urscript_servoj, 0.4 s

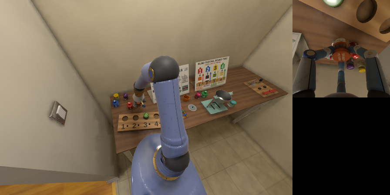R joints -3 30 7 115 -6 22 -60, 525 77 111, 22 6 -97, 26 96 11, 39, tips 0 -28 145, 24 13 146, -24 14 146. Torso joints 564. Base. Head -14 50. Camera 15 132 784, 62 -16 -77, -24 -97 0
servoj([-0.0487, 0.5188, 0.1260, 2.0140, -0.1084, 0.3830, -1.0463])
rq_move(184)
set_thumb([0.000, -0.028, 0.145])
set_index([0.024, 0.013, 0.146])
set_middle([-0.024, 0.014, 0.146])
set_torso([0.564])
set_base([0.000, 0.000, 0.0000])
set_head([-0.2455, 0.8726])

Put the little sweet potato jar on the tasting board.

servoj([-0.2904, 0.4458, 0.0873, 2.1016, -0.1187, 0.3681, -0.9215])
rq_move(211)
set_thumb([0.000, -0.021, 0.143])
set_index([0.016, 0.008, 0.142])
set_middle([-0.016, 0.009, 0.143])
set_base([0.000, 0.000, -0.0001])
